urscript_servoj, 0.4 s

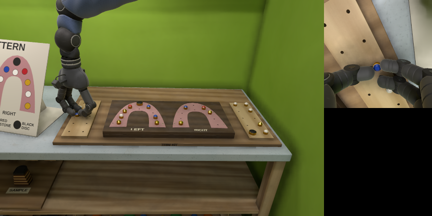R joints 71 8 -107 88 -70 -19 85, 637 127 27, 1 0 -100, 9 100 0, 6, tips 0 -17 159, 15 12 161, -15 10 159. Torso joints 940. Base. Camera 10 -442 484, 82 33 -47, 39 -92 4
servoj([1.2382, 0.1318, -1.8592, 1.5326, -1.2228, -0.3280, 1.4859])
rq_move(245)
set_thumb([0.000, -0.017, 0.159])
set_index([0.015, 0.012, 0.161])
set_middle([-0.015, 0.010, 0.159])
set_torso([0.940])
set_base([0.000, 0.000, 0.0000])

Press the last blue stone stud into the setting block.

servoj([1.2550, 0.1387, -1.8453, 1.5579, -1.2450, -0.3200, 1.5045])
rq_move(255)
set_thumb([0.000, -0.014, 0.158])
set_index([0.015, 0.009, 0.159])
